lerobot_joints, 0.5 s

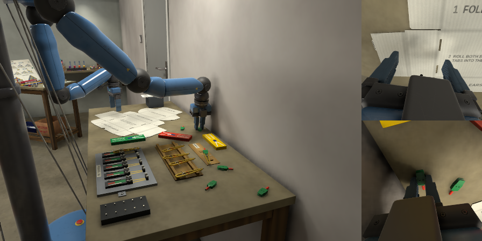R joints 2 38 49 11 -85 105, 661 -189 18, 5 19 -98, -96 30 0, 19. L joints 13 -2 116 0 -114 -13, 400 287 57, 0 0 -100, 0 -100 0, 94. Torso joints 686. Base. Camera -60 -1129 441, 52 80 -31, 83 -55 -2
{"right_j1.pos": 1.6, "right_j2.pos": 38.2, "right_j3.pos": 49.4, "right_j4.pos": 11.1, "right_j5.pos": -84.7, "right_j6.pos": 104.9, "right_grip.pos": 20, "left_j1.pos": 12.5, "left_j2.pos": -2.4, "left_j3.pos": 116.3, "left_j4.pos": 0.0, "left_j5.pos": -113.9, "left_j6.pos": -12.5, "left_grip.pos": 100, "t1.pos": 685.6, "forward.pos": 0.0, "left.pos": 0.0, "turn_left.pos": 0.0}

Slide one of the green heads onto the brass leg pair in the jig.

{"right_j1.pos": 1.5, "right_j2.pos": 38.1, "right_j3.pos": 49.8, "right_j4.pos": 11.0, "right_j5.pos": -85.1, "right_j6.pos": 105.0, "right_grip.pos": 10, "left_j1.pos": 12.5, "left_j2.pos": -2.4, "left_j3.pos": 116.3, "left_j4.pos": 0.0, "left_j5.pos": -113.9, "left_j6.pos": -12.5, "left_grip.pos": 100, "t1.pos": 685.6, "forward.pos": 0.0, "left.pos": 0.0, "turn_left.pos": 0.0}
